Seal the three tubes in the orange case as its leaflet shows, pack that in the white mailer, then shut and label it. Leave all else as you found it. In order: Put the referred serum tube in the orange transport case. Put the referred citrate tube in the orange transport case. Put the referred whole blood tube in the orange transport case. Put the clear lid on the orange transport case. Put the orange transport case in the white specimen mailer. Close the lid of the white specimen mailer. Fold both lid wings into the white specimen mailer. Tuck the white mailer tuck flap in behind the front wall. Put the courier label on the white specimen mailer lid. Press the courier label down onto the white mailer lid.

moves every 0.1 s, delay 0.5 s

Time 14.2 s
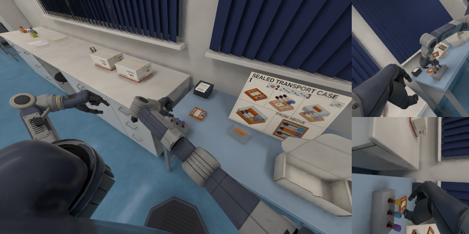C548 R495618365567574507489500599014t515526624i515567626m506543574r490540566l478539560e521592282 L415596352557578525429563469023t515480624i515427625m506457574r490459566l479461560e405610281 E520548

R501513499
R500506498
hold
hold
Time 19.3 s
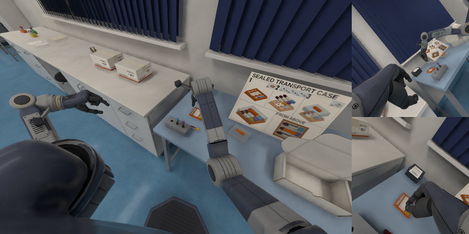C548 R527613377490599509536495593000t514539625i517550625m506543571r490541563l479540557e542604283 L415596352557578525429563469023t515480624i515427625m506457574r490459566l479461560e405610281 E520548

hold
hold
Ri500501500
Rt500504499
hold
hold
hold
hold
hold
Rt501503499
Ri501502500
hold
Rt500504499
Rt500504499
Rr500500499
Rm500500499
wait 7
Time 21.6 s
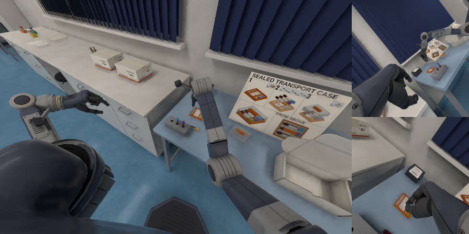C548 R527613377490599509536495593000t514539625i518550625m506543573r490540565l478539559e542604283 L415596352557578525429563469023t515480624i515427625m506457574r490459566l479461560e405610281 E520548

hold
hold
Rt500503499
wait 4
R500499500504501499500
R499498502509501497500t500498499i499507501m500500501
R498498503513502496500t500490500i498516502r500500501
R499498504516503495500t500486499i499515500
R499498505518503494500t500488500i498515500m500500501
R499498506518503495500t500494500i498510498
R501500506518503496500i499506499
R505503507517502497500t501500500i499502499
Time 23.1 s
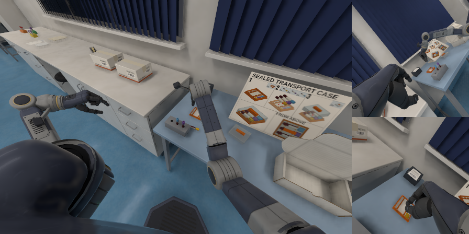C548 R527612379494598518537486592000t514537624i518551626m506543573r490540565l478539559e542605281 L415596352557578525429563469023t515480624i515427625m506457574r490459566l479461560e405610281 E520548

R517512509515499503500
R530522511512497510500i499500500
R539528511509495514500t500501500
R539529508506494516500
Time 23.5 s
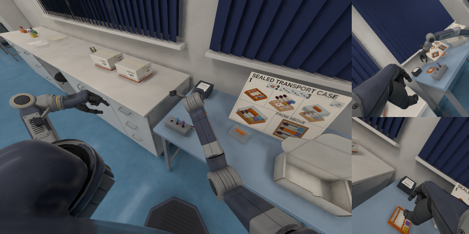C548 R527611383503590543539460583016t514525624i515568626m506543574r490540566l478539559e543612275 L415596352557578525429563469023t515480624i515427625m506457574r490459566l479461560e405610281 E520548

R531526499503494517500
R519521489499495517500
R505513477495496516500
R492507468491496515500
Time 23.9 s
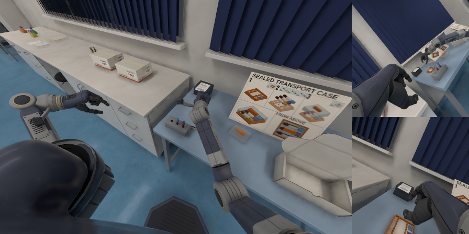C548 R535618388495580560541447574016t515525624i515569625m506543574r490540566l478539559e549619268 L415596352557578525429563469023t515480624i515427625m506457574r490459566l479461560e405610281 E520548

R484504462488496513500
R482502460487496512500
R481501460486496512500
R481502462486496512500
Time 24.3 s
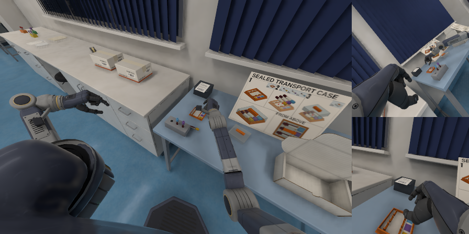C548 R545629386471574560548457577015t515526624i515569625m506543574r490540566l478539559e556624261 L415596352557578525429563469023t515480624i515427625m506457574r490459566l479461560e405610281 E520548

R485501469489497510500
R490501478492498507500
R495501488
hold
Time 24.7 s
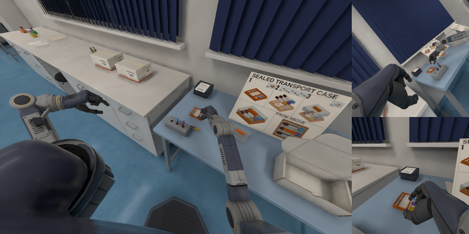C548 R538630370453576545550480585015t515526624i515569625m506543574r490540566l478539559e557628253 L415596352557578525429563469023t515480624i515427625m506457574r490459566l479461560e405610281 E520548

hold
hold
R500505499500499500500
R501511498
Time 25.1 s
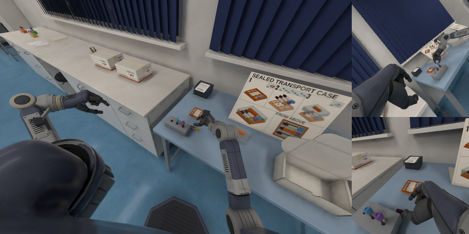C548 R531631358441574533548499588015t515526624i515569625m506543574r490540566l478539559e557630248 L415596352557578525429563469023t515480624i515427625m506457574r490459566l479461560e405610281 E520548

R501513498
R501511499499500501500
R500507499
R501503499500500500500
hold
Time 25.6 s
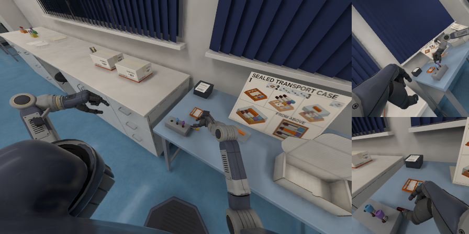C548 R531633358441574532547500588015t515526624i515569625m506543574r490540566l478539559e557630248 L415596352557578525429563469023t515480624i515427625m506457574r490459566l479461560e405610281 E520548

hold
hold
R502508498500499500500
R503516498
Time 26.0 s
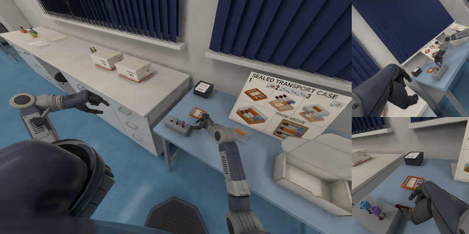C548 R531637358440574531547501588015t515526624i515569625m506543574r490540566l478539559e557630246 L415596352557578525429563469023t515480624i515427625m506457574r490459566l479461560e405610281 E520548

R502517498501499500500
R501514498
R501508499
hold
R500501499
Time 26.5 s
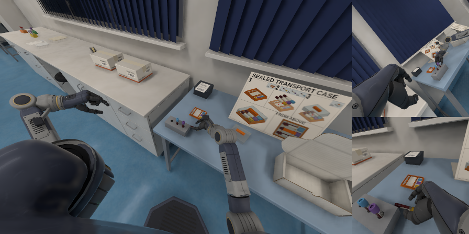C548 R532640357441574530546501589015t515526624i515569625m506543574r490540566l478539559e557631245 L415596352557578525429563469023t515480624i515427625m506457574r490459566l479461560e405610281 E520548

Rt500505499i501495499m500500499r500500499
Rt500509498i501491498m500500497r500500497l501501498
Rt501513497i502487497
R500498499t500511497i501490497m500500497r500500497l501501497
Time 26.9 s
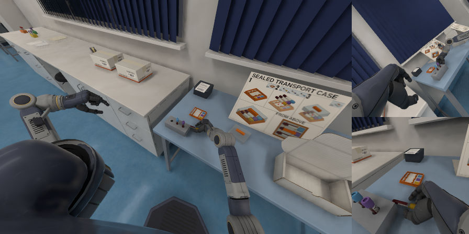C548 R532644357440574531545500589015t515526624i515569625m506543574r490540566l478539559e557631243 L415596352557578525429563469023t515480624i515427625m506457574r490459566l479461560e405610281 E520548

R501490499t500508498i501492498m500500497r500500497
R501479499t500502500i500497500m500500497l500500498
R501469499t500498501i500501501m500500497r500500497l500500498
R500461499t500500501i500499500m500500497l500500498
R501459502499500499500t500502500m500500497r500501498l500501498
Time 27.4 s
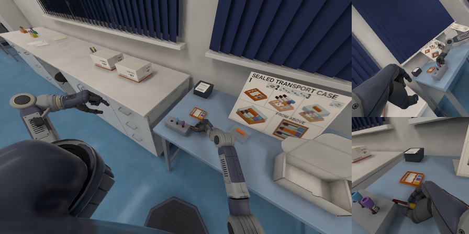C548 R532645357440574530546500589003t516534622i516560624m506543572r490540563l479539558e557631243 L415596352557578525429563469023t515480624i515427625m506457574r490459566l479461560e405610281 E520548

R503465507497501499500t500504499i500497499
R506487521494504496500i500498500m500501498r500501499l500501499
R510509534490506494500t500503500i500498500r500501499l500501499
R513515539489507493500t499497502i499504502m500500509r500499508l500498507
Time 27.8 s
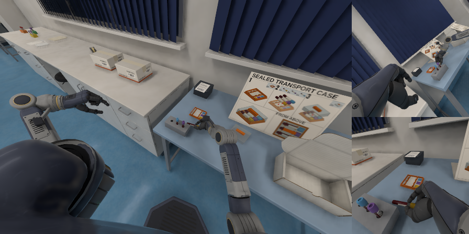C548 R532637357440574531546500589002t516535623i516559624m506543568r490540560l479540555e557631246 L415596352557578525429563469023t515480624i515427625m506457574r490459566l479461560e405610281 E520548

R510508525t499499502i499501502
R504501507t499501501i500500501
Rt500504500i501496500
R501499498500500500500t500505500i501494500
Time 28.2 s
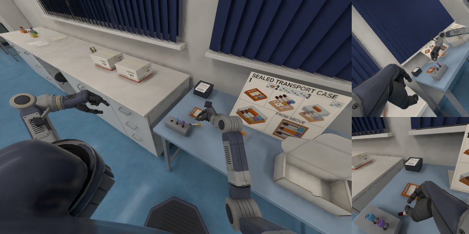C548 R533624362444577529548503588000t516537622i516557623m507544565r490541559l479541553e557626257 L415596352557578525429563469023t515480624i515427625m506457574r490459566l479461560e405610281 E520548

R500500499t500504500
Rt500496500i500501500
R498501499500497498500t500487500i499513499
R495502498500493496500t500487500
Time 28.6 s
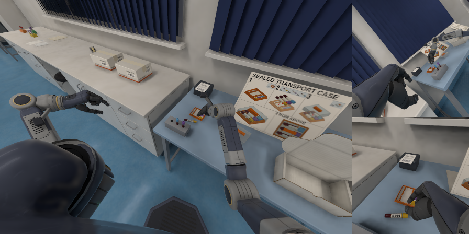C548 R537629373450583524554508584000t515536624i516558626m507544574r490540566l478539560e557619267 L415596352557578525429563469023t515480624i515427625m506457574r490459566l479461560e405610280 E520548

R491504497500489494500i499510500
R488506497500486492500
R487508498501485491500
R488510498501486491500
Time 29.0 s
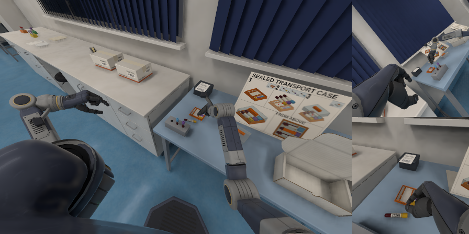C548 R537629373450583523554509584000t515540624i517554626m507544574r490540566l478539560e557619268 L415596352557578525429563469023t515480624i515427625m506457574r490459566l479461560e405610281 E520548

R491509498501489493500
R494506498501493495500
R497503499500496497500
R499501499500498499500
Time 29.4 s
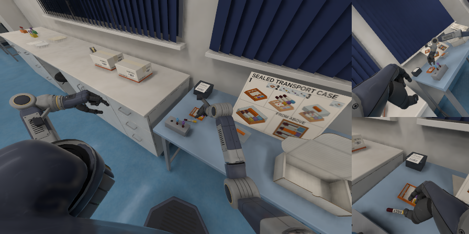C548 R533631372455588516541505591013t515527624i516567625m507544574r490540566l478539560e558619269 L415596352557578525429563469023t515480624i515427625m506457574r490459566l479461560e405610281 E520548

R500500499
hold
hold
R500511499500499500500
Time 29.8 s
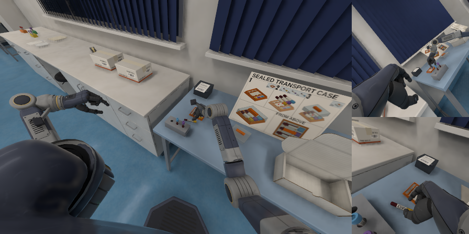C548 R530635372463592510525500597014t515527624i515567626m507544574r490540566l478539560e558618270 L415596352557578525429563469023t515480624i515427625m506457574r490459566l479461560e405610281 E520548

R499521499
R499522499500499500500
R500515499
R501507499
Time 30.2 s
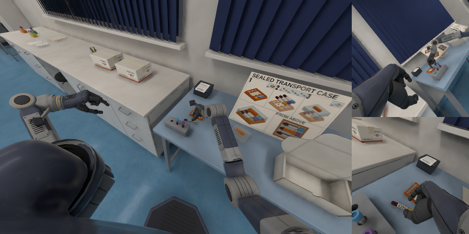C548 R529636372464593509523500597014t515527624i515567626m507544574r490540566l478539560e558618270 L415596352557578525429563469023t515480624i515427625m506457574r490459566l479461560e405610281 E520548

hold
hold
hold
Rt499505500i500495500
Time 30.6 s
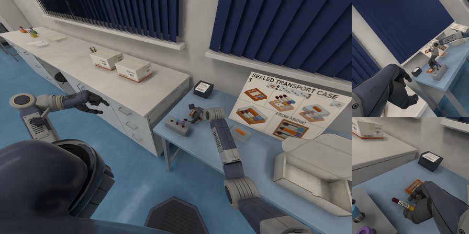C548 R529643372464593508522500598014t515527624i515567626m507544574r490540566l478539560e558619268 L415596352557578525429563469023t515480624i515427625m506457574r490459566l479461560e405610281 E520548

hold
Ri500494500
Rt499505500i500494500
Rt499505500i500494500
Rt499506500i501494500
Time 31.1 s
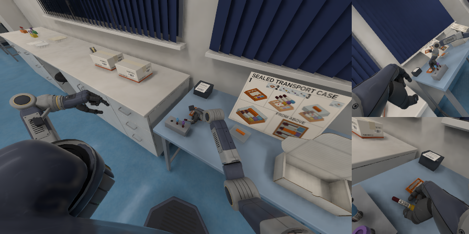C548 R529644372463593508522500598014t516526624i515567626m507544574r490540566l478539560e558619268 L415596352557578525429563469023t515480624i515427625m506457574r490459566l479461560e405610281 E520548

Rt499506500i501494500
Rt499503499i501497499
Rt499508497i501493497m500500499r500500499l501500499
Rt500513495i502489495m500500497r500500497l501500497
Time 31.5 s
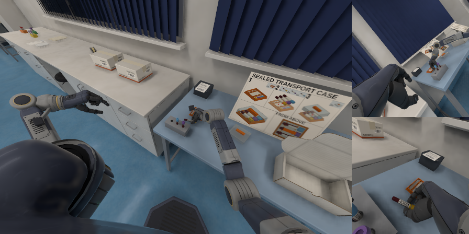C548 R529644372463593508522500598007t516530625i515560626m507544574r490540566l478539560e558619268 L415596352557578525429563469023t515480624i515427625m506457574r490459566l479461560e405610281 E520548

Rt500518494i502486494
Rt500516495m500500497r500500497l501500497
Rm500500497r500500497l501500497
Rm500500497r500500497
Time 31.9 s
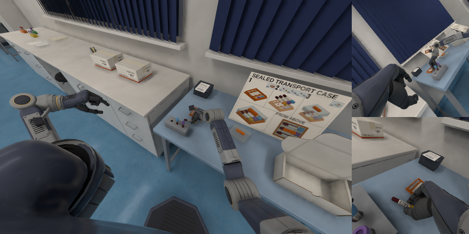C548 R529644372463593508522500598003t516532626i516556627m507544574r490540566l478539560e558619268 L415596352557578525429563469023t515480624i515427625m506457574r490459566l479461560e405610281 E520548

Rm500500497r500500497l500500498
Rm500500497r500500497l500500498
hold
R501500498m500500497r500501497l500501498
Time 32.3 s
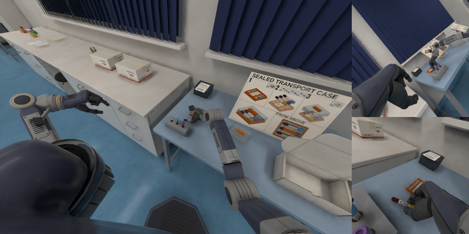C548 R529644372463593508522500598001t517534624i516555625m507544571r490540563l479539557e558619268 L415596352557578525429563469023t515480624i515427625m506457574r490459566l479461560e405610281 E520548

R501496498
R501491499t500513496i502488496m500500497r499501498
R500485500t500509498i501492498m500501498r499501499l500501499
R500483499t501507498i501494498r499502500
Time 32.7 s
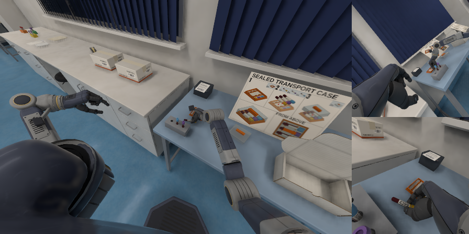C548 R529644372463593508522500598001t517533624i516555625m507544567r491540559l479539554e558619268 L415596352557578525429563469023t515480624i515427625m506457574r490459566l479461560e405610281 E520548

R500482498m500500501l500501500
R501485499i501493497
R501490499r500500501l500500501
R501494499
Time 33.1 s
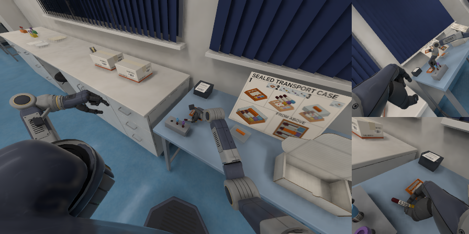C548 R529642372464593508522500598001t516534624i516556626m507544564r490541557l479540552e558619268 L415596352557578525429563469023t515480624i515427625m506457574r490459566l479461560e405610281 E520548

R501496499
hold
hold
R500499499
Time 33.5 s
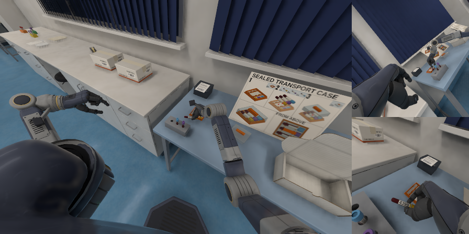C548 R529635372464593508522500598002t516534624i516556625m507545565r490543557l478541552e558618270 L415596352557578525429563469023t515480624i515427625m506457574r490459566l479461560e405610281 E520548

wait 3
R503498501498503499500
R506495504496506497500
R509493507495509496500
R512493510494511495500
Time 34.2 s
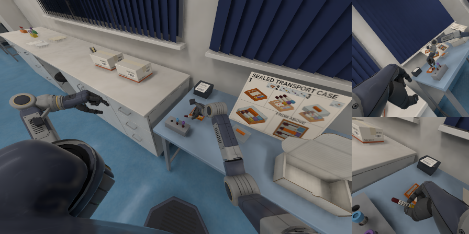C548 R529634372464593508522500598002t516534624i516556625m507545565r490542558l478541552e558617271 L415596352557578525429563469023t515480624i515427625m506457574r490459566l479461560e405610281 E520548

R512494511493512494500
R512495510493513494500
R512496510494513494500
R512498510494512494500
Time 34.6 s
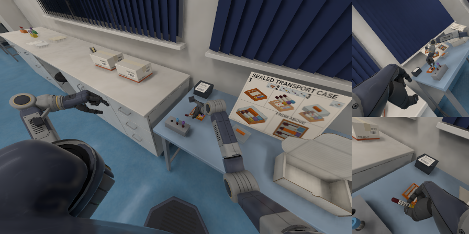C548 R530633374467594507528503596002t516534624i516556625m507545565r490542558l478541552e557615273 L415596352557578525429563469023t515480624i515427625m506457574r490459566l479461560e405610281 E520548

R509499507495509495500
R506499504497506497500
R504499501499503498500
R502499500
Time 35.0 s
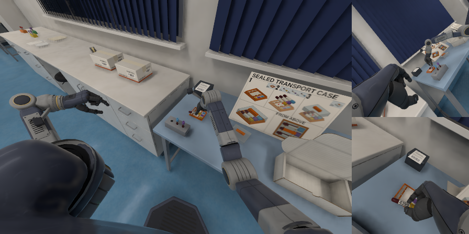C548 R536631378475597502546510588002t516534624i516556625m507545565r490542558l478541552e555608281 L415596352557578525429563469023t515480624i515427625m506457574r490459566l479461560e405610281 E520548

R501499499500501500500
hold
hold
Rt502507498i501493498
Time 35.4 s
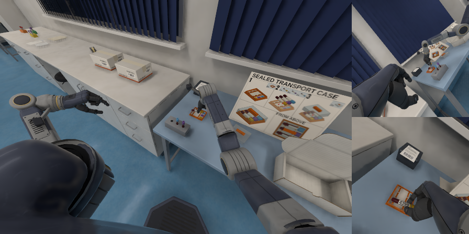C548 R539631382481598498557512581002t516534624i516556625m507545565r490542558l478541552e553600286 L415596352557578525429563469023t515480624i515427625m506457574r490459566l479461560e405610281 E520548

hold
hold
R501510499503501503500
R502520500505501505500
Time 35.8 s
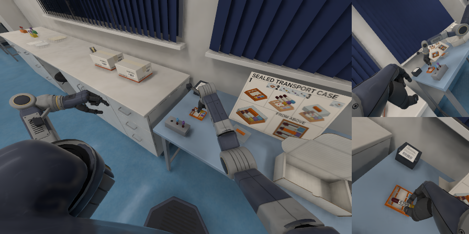C548 R540631382482598498558512581002t516534624i516556625m507545565r490542558l478541552e553599287 L415596352557578525429563469023t515480624i515427625m506457574r490459566l479461560e405610281 E520548

R503522499503501504500t501508498i501492497
R502516499t501507499i501493498
R501509499t501507498
hold
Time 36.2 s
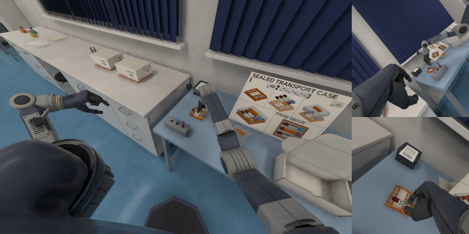C548 R540631382481598499558512581002t517534624i516556626m507545565r490542558l478541552e553599287 L415596352557578525429563469023t515480624i515427625m506457574r490459566l479461560e405610281 E520548

R500499498
hold
Rt500505499i501494498
Rt500502500i500498500
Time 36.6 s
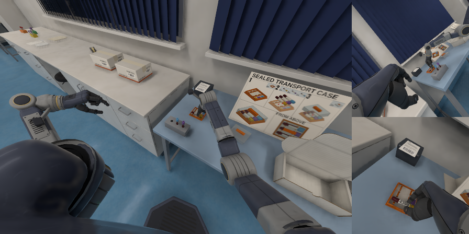C548 R540640382477597503558512580002t517534625i516556626m507545565r490542558l478541552e554604284 L415596352557578525429563469023t515480624i515427625m506457574r490459566l479461560e405610281 E520548

Rt500499500i500501500
Rt500498500i500502500
Rt500497499i499503499
Rt500496500i499504500
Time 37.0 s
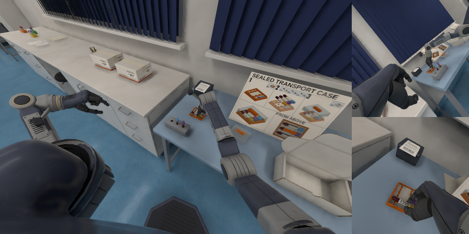C548 R540640382477597503558512580002t517534624i516556626m507545565r490542558l478541552e554604284 L415596352557578525429563469023t515480624i515427625m506457574r490459566l479461560e405610281 E520548

Rt500497500i499506500m500500501r500500501l500500501
Rt499500500m500501503r500500502l500500503
R501498499m500501504
R501491499m500500502r500500502
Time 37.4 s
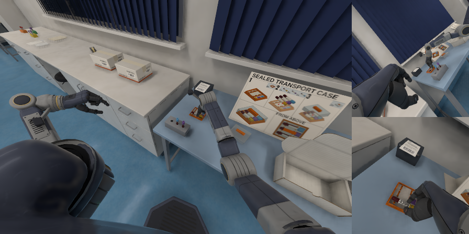C548 R540640382477597503558512580005t517532625i516558626m507545565r490542558l478541552e554604283 L415596352557578525429563469023t515480624i515427625m506457574r490459566l479461560e405610281 E520548

R500481498m499500502r500500502l500500502
R498469497500498497500i500499500m499500502
R495462495499496494500r500500502
R490463493497494489500m500500502r500500502l501500501
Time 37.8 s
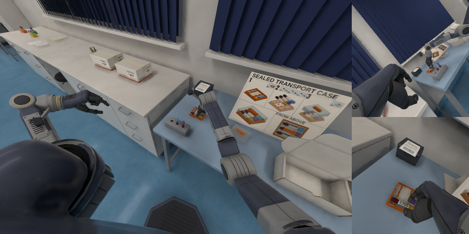C548 R540640382477597503558512580010t516529624i515563626m507545567r490542559l478541554e554604284 L415596352557578525429563469023t515480624i515427625m506457574r490459566l479461560e405610281 E520548

R486468491497492486500t499500500m500500502r500500502l501500501
R483474490497491485500m500500502r500500502
R483478489496491485500m500500502l500499501
R480483487496491485500r500499501
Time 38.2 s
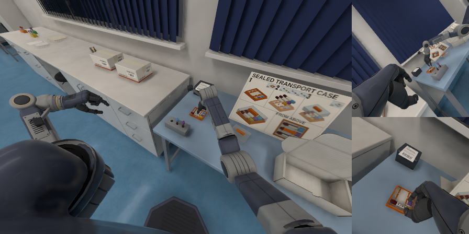C548 R539631382480598502557510581010t516530624i515564626m506545569r490542562l478541556e554602285 L415596352557578525429563469023t515480624i515427625m506457574r490459566l479461560e405610281 E520548

R477488486496491485500r500499501
R474493485496491484500m500499501l501500501
R472496484496491484500r500499501l501500501
R471499483496491485500m500499501
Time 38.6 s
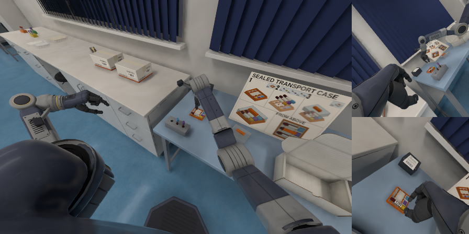C548 R534618378500600496548503587009t515530624i515564626m506545572r490542564l478541558e550596289 L415596352557578525429563469023t515480624i515427625m506457574r490459566l479461560e405610281 E520548

R472500483496491485500l500499501
R473503483496491485500m500500501
R474506483496492485500
R476509483496492484500
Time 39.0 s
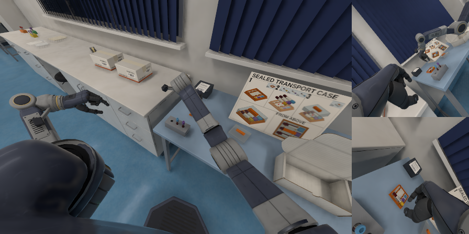C548 R524613372525597492536499593009t515530624i515563626m506544573r490541565l478540559e544592290 L415596352557578525429563469023t515480624i515427625m506457574r490459566l479461560e405610281 E520548

R478510483496492485500
R483508486497493489500
R489506490498495493500
R495503495499498496500
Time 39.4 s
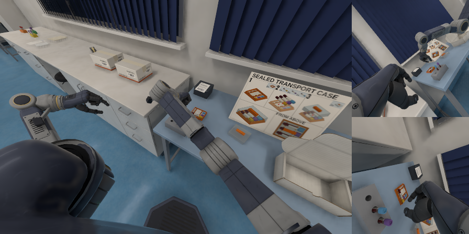C548 R512614366548587491523498597008t515530624i515563626m506544574r490540566l478539560e535590289 L415596352557578525429563469023t515480624i515427625m506457574r490459566l479461560e405610281 E520548

R499501497
hold
hold
R501499499
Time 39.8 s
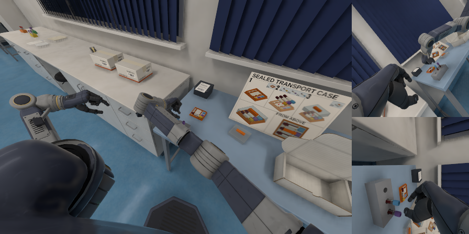C548 R504617360565576493511499599009t515530624i515563626m506544574r490540566l478539560e528590287 L415596352557578525429563469023t515480624i515427625m506457574r490459566l479461560e405610281 E520548

hold
R500500499t500496500i500504499
R500507499500499500500
R499515499
R500521498
R500522498
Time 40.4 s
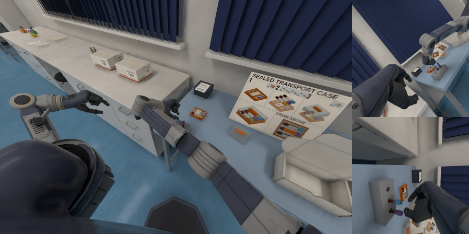C548 R503618359567574493511500599009t515530624i515563626m506544574r490540566l478539560e526590286 L415596352557578525429563469023t515480624i515427625m506457574r490459566l479461560e405610281 E520548

R501519499
R501513498
R501507498
hold
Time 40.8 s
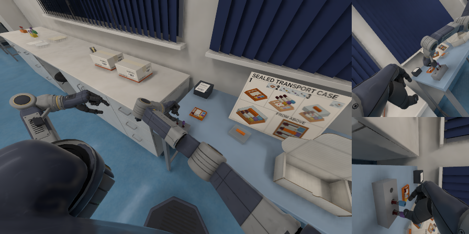C548 R503623359567574493510500600014t515526624i515567625m506544574r490540566l478539560e526590285 L415596352557578525429563469023t515480624i515427625m506457574r490459566l479461560e405610281 E520548

hold
hold
Rt500505500i500497500
hold
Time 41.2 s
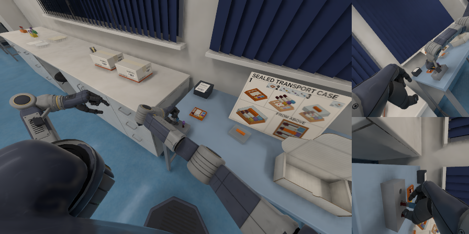C548 R503630359567574493510500600014t515526624i515567625m506544574r490540566l478539560e525593284 L415596352557578525429563469023t515480624i515427625m506457574r490459566l479461560e405610281 E520548

Rt500505500
Rt500504500i500497500
Rt500504500
Rt500504500i500497500
Rt500504500i500497500
Rt500504500i500497500
